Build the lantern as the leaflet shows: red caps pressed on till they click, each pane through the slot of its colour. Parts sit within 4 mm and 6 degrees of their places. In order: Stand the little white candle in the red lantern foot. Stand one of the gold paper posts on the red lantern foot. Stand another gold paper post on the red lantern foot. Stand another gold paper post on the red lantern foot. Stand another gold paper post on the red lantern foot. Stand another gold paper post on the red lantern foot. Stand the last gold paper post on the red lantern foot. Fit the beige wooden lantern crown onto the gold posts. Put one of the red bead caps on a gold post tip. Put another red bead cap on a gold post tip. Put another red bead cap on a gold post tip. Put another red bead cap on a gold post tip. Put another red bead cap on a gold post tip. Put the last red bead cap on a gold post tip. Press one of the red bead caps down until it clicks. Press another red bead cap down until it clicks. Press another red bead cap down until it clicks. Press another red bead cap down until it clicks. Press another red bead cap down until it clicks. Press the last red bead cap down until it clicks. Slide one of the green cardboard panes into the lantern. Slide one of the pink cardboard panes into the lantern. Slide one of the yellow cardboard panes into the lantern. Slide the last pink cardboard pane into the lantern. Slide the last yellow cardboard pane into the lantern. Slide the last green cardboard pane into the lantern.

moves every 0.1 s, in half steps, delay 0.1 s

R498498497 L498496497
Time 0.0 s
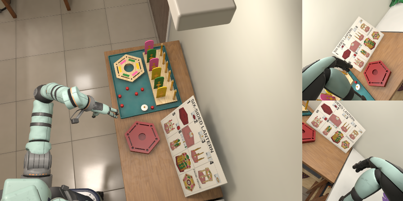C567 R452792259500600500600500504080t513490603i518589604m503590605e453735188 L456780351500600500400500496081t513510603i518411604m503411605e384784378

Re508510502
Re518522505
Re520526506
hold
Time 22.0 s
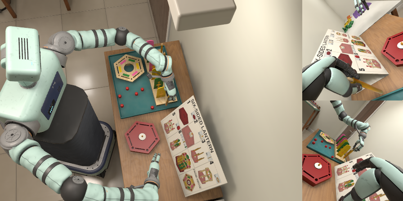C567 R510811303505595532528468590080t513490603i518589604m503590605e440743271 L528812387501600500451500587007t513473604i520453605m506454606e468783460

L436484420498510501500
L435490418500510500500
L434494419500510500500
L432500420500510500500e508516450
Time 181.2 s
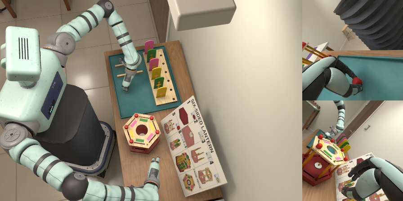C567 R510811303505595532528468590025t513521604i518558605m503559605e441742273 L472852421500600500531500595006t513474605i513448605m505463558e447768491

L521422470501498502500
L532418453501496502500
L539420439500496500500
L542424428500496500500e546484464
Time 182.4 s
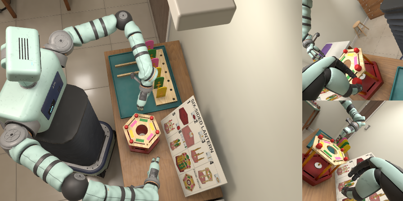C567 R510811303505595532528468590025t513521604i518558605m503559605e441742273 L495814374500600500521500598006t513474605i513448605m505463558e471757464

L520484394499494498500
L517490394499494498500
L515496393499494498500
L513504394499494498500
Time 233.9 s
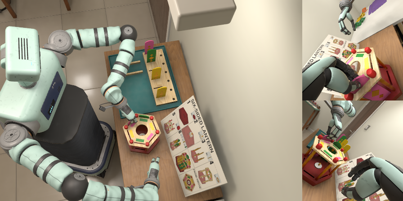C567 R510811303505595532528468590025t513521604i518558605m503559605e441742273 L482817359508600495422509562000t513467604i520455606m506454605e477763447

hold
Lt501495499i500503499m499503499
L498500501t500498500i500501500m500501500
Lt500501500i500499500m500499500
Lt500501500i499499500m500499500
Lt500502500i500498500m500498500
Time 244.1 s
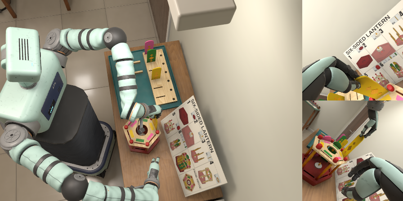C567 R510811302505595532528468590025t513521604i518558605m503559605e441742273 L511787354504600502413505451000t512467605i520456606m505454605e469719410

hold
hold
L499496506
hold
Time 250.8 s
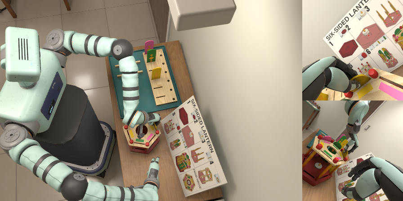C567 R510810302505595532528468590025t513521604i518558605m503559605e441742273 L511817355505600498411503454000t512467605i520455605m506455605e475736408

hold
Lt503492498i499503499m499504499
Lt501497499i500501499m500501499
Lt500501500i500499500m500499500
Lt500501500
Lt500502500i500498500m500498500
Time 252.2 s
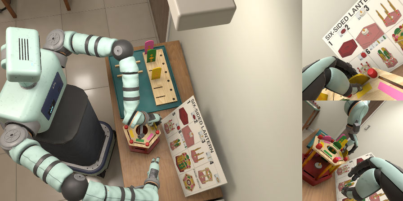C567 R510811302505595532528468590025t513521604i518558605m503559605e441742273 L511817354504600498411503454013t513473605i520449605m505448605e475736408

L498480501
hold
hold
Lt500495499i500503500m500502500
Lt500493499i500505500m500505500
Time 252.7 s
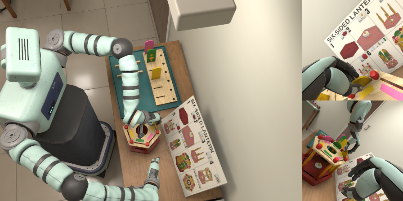C567 R510811302505595532528468590025t513521604i518558605m503559605e441742273 L511814354503600498411502455012t513473605i520449605m505448605e475735409

Lt500494500i500505500
Lt500496500i500506500m500505500
Lt500496500i500506500m500505500
Lt500497499i499502499m500501499
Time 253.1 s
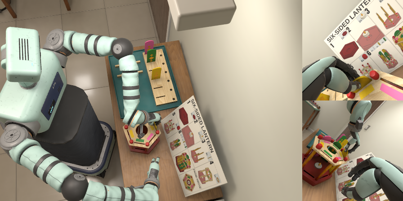C567 R510811302505595532528468590025t513521604i518558605m503559605e441742273 L511814354503600498411502455002t513468605i520453606m505453605e475735409

Lt501492497i499502498m500502498
Lt501491497
Lt501489496i499505497m500505498
Lt501490497
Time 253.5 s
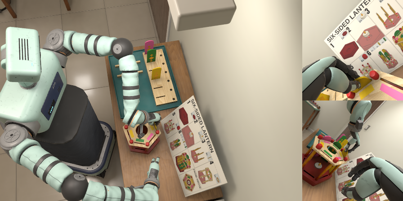C567 R510811302505595532528468590025t513521604i518558605m503559605e441742273 L511814354503600498411502455000t513467604i520455606m505453605e475735409

Lt501491497m499506498
hold
hold
hold
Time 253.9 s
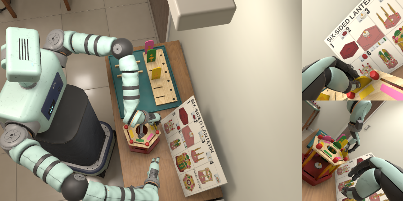C567 R510811302505595532528468590025t513521604i518558605m503559605e441742273 L511814354503600498411502455000t513467604i520455605m505454605e475735409

L499492503
L499488503
L497490502
L497494502
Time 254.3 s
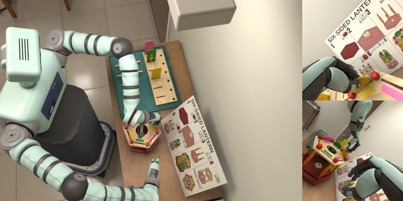C567 R510811302505595532528468590025t513521604i518558605m503559605e441742273 L511813354503600498411502455000t513467604i520455605m505454605e475734409

hold
hold
L500498500503502501500
L502500499503504501500
L500502500
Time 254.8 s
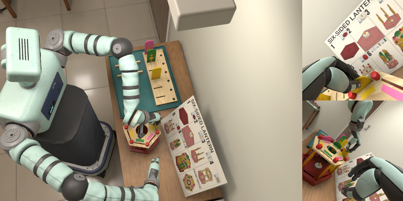C567 R510811302505595532528468590025t513521604i518558605m503559605e441742273 L512813354503600500410503456000t513467604i520455605m505454605e475734409

L498506501500502500500
L499514503
L499520503
L497518502
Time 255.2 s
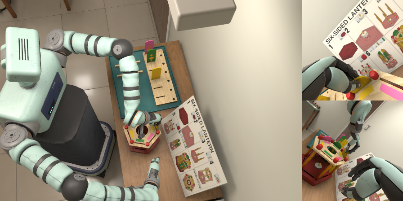C567 R510810302505595532528468590025t513521604i518558605m503559605e441742273 L512816354503600500410503457000t512467604i520455605m505454605e475735408

hold
hold
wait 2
Lt502493498i499504499m500504499
Lt501498500i500501500m500501500
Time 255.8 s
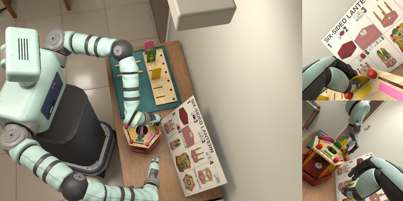C567 R510811303505595532528468590025t513521604i518558605m503559605e441742273 L512817354503600500410503457000t512467604i520455605m505454605e475737408

Lt500501500i500499500m500499500
Lt500501500
Lt500501500i500498500m500498500
Lt500502500i500497500m500497500
Lt500505500i500495500m500495500
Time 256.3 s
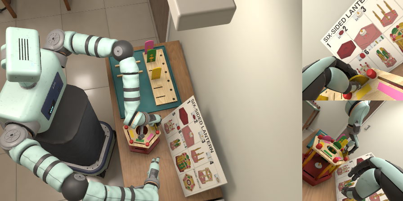C567 R510811302505595532528468590025t513521604i518558605m503559605e441742273 L512818354503600500410503457003t512469605i520454605m505453605e475737408

Lm500497500
Lt501503500
hold
L499496503
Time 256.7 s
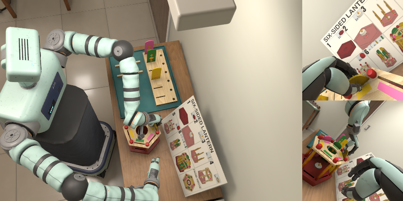C567 R510811302505595532528468590025t513521604i518558605m503559605e441742273 L512818354503600500410503457012t512473605i520449605m505449605e475737408

L498486501502502499500
L497476499503504498500t500495500i499503500m500503500
L497480499t500493500i499506500m500505500
Li500506500m500505500
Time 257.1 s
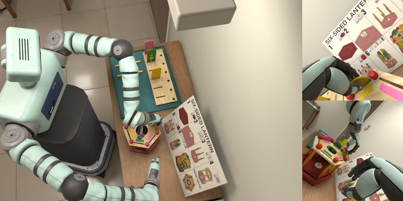C567 R510811302505595532528468590025t513521604i518558605m503559605e441742273 L512815354504600501409504459009t513471605i520450606m505450606e475736408

Lt500493500i500506500m500505500
Lt500498500i500505500m500506500
Lt501494498i499503499m500502499
Lt501490496i499504498m500503498
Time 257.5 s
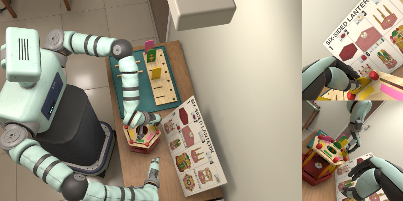C567 R510811302505595532528468590025t513521604i518558605m503559605e441742273 L512814354504600501409504459001t512468606i520455606m505455607e475735408

Lt501488495m500502497
Lt501490496
Lm500504498
hold
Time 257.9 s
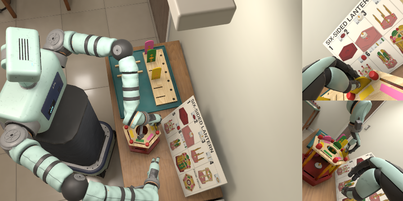C567 R510811302505595532528468590025t513521604i518558605m503559605e441742273 L512815354504600501409504459000t513466604i521455606m505453605e475735408

hold
L499492503
L499488503
L497490502
L497494502
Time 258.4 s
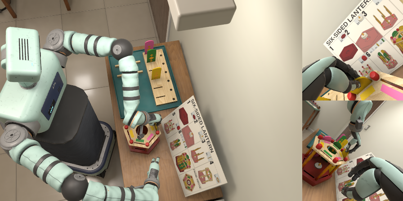C567 R510811302505595532528468590025t513521604i518558605m503559605e441742273 L512814354504600501409504459000t513467604i521455606m506454605e475735408

hold
hold
L497498499505500497500
L498498497509500492500
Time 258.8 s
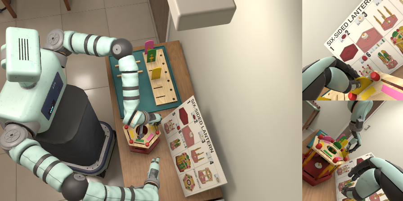C567 R510811302505595532528468590025t513521604i518558605m503559605e441742273 L512813354504600501409504459000t513467604i521455606m506454605e475734408

L498498497507500493500
hold
hold
hold
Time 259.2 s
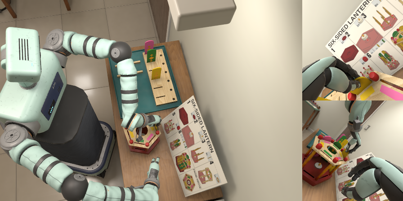C567 R510811302505595532528468590025t513521604i518558605m503559605e441742273 L512813353508600506409510459000t513466604i521455606m506454605e474735404

hold
L498496504500502500500t502492498i498505498
L498498504502502499500
L499502503
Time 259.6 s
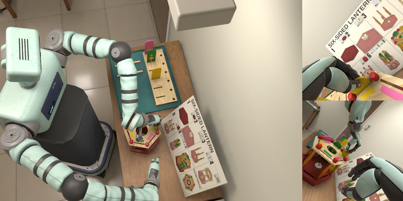C567 R510811302505595532528468590025t513521604i518558605m503559605e441742273 L512813353508600506409510460000t513467605i520455606m506454605e474734405

L498506501
L497514502
L498522504
L498518504
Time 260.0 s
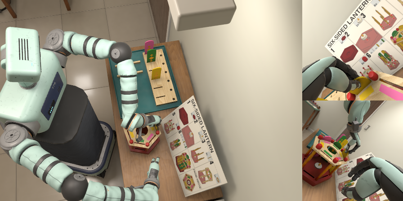C567 R510811302505595532528468590025t513521604i518558605m503559605e441742273 L512815353508599507409510460000t513467605i520455606m506454605e474736404

hold
hold
L499502503
Lt501493498i500503499m499503499
Lt500498499i500501499m500501499
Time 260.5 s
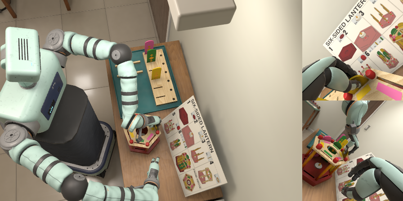C567 R510811302505595532528468590025t513521604i518558605m503559605e441742273 L512817353508599507409510460000t513467605i520455606m505454605e474737404

Lt500501500i500499500m500499500
Lt500501500m500499500
Lt500502500i500498500m500498500
Lt500502500i500497500m500497500
Lt500506500i500495500m500495500
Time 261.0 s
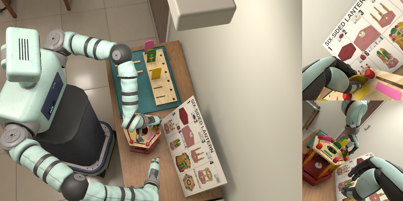C567 R510811302505595532528468590025t513521604i518558605m503559605e441742273 L512818353508599507409510460004t513469605i520453605m505452605e474737404

L497496502t500504500
Lm500498500
hold
L498494501499502498500
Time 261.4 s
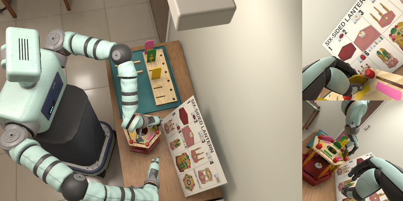C567 R510811302505595532528468590025t513521604i518558605m503559605e441742273 L512818353508599507409510460012t513473605i520449606m505448605e474737404

L498484501501504497500
L497476499502504496500
L497482499
hold
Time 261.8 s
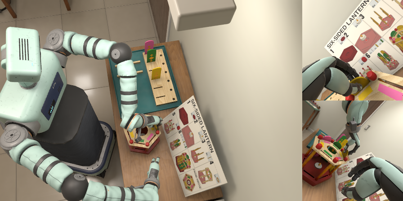C567 R510811302505595532528468590025t513521604i518558605m503559605e441742273 L512815353510599507408512462013t513473605i520448606m505448605e474735404

hold
L498496504t500495500i500503500m500503500
Lt500493500i500506500m500505500
Lt500493500m500505500
Lt500493500i500506500m500505500
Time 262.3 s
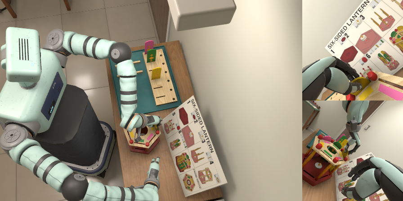C567 R510811302505595532528468590025t513521604i518558605m503559605e441742273 L512814353510599508408512462007t513470605i520451606m505450605e473735404

Lt500497499i500506499m500505500
Lt500495498i500503499m500501499
Lt501491496i499504498m500502498
Lt501488496m499502498
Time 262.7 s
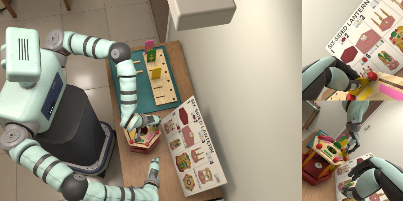C567 R510811302505595532528468590025t513521604i518558605m503559605e441742273 L512814353510599508408512462001t513468606i521455606m506454606e473735404

Lm499504498
Lt501490497
Lt501491497i498505498
hold
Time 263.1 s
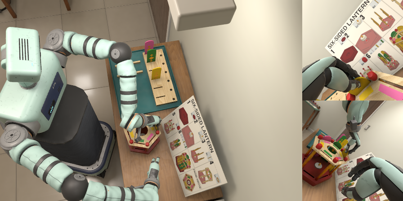C567 R510811302505595532528468590025t513521604i518558605m503559605e441742273 L512814353510599508408512462000t513466605i521454606m505453605e473735404

hold
hold
L499492503
L499488503
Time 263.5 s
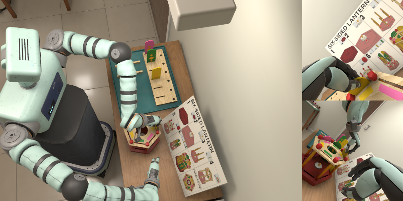C567 R510811302505595532528468590025t513521604i518558605m503559605e441742273 L512814353510599508408512462000t513466605i520454606m505453605e473735404

hold
hold
hold
L498498501500502500500
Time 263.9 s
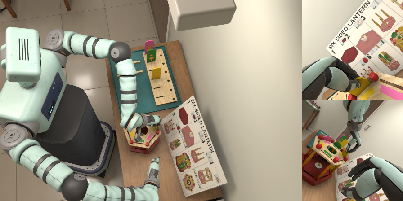C567 R510811302505595532528468590025t513521604i518558605m503559605e441742273 L512813353510599508408512462000t513466605i520454606m505453605e473734404

L498502501499504498500
L498504501
L498506501
L497514502
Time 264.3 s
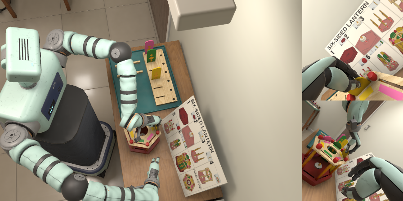C567 R510811302505595532528468590025t513521604i518558605m503559605e441742273 L512814352511599507408513464000t513466605i520454606m505453605e474735404

L497522502
L498520504
hold
hold
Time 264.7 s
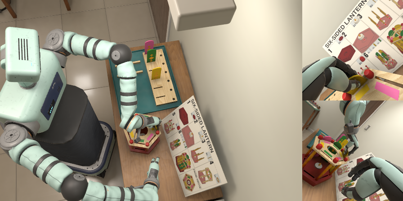C567 R510811302505595532528468590025t513521604i518558605m503559605e441742273 L512818352511599507408513464000t513466605i519454606m505453605e474737403

hold
L497500502
hold
hold
